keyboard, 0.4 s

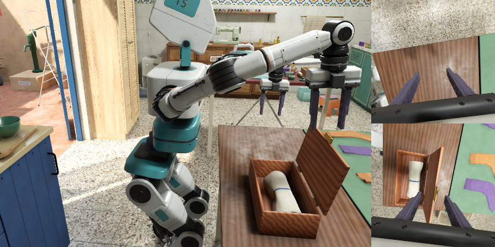R 418 323 766, 10 100 -1, 99 -10 -9, 66. L 432 502 1340, -1 100 0, 99 1 -11, 77. Base. Camera 620, 1 39 92, 100 -1 0

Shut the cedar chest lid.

R> a3 f55
